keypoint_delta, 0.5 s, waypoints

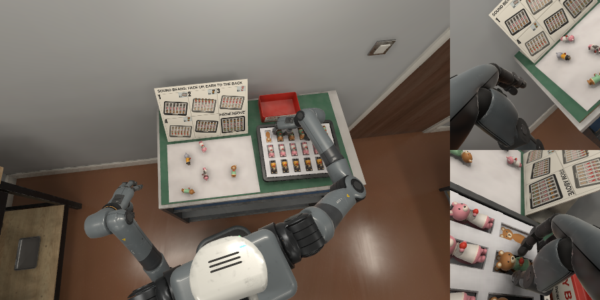R 271 1148 529, 0 100 0, -96 0 27, 12, tips 17 27 124, 25 67 124, 6 45 64, -14 42 57. L -360 982 162, 1 100 0, -6 0 -100, 96, tips 17 13 122, 29 -106 123, 6 -107 125, -18 -107 121. Base. Camera 2093, -1 93 36, 100 1 0

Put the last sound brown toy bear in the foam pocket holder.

R496478498504499499495499502t500499500i500503501m500499511r500498509 L500500500 B500500500
